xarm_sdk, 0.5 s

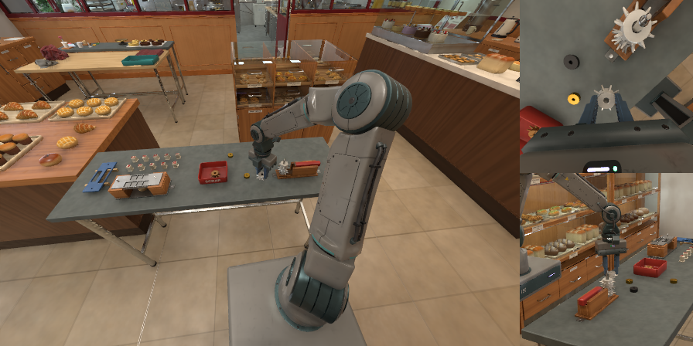R 509 47 65, 0 0 -100, -74 -67 0, 30. Base. Camera 2 138 636, 66 -11 -74, -16 -99 0
arm.set_servo_cartesian([508.8, 46.6, 64.6, 180.0, 0.0, -47.6])
arm.set_gripper_position(235)
base.move(0.0, 0.0, 0.0)

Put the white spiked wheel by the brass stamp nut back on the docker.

arm.set_servo_cartesian([531.0, -15.5, 156.1, 179.7, 0.4, -47.6])
arm.set_gripper_position(158)
base.move(-0.1, 0.0, 0.0)
